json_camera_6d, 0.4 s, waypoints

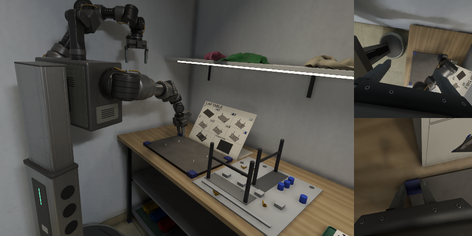R 31 113 1524, 10 91 41, 63 26 -73, 37. L -244 -342 1251, -6 96 29, 83 -11 55, 110. Base. Camera 573, 6 -96 -29
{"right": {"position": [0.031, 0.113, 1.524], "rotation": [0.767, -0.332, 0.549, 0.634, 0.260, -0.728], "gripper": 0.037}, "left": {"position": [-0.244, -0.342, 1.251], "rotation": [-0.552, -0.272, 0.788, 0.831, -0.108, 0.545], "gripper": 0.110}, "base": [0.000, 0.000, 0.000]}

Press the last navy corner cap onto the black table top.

{"right": {"position": [0.031, 0.113, 1.524], "rotation": [0.767, -0.333, 0.549, 0.634, 0.259, -0.729], "gripper": 0.052}, "left": {"position": [-0.244, -0.342, 1.252], "rotation": [-0.552, -0.272, 0.788, 0.831, -0.108, 0.546], "gripper": 0.110}, "base": [0.000, 0.000, 0.000]}
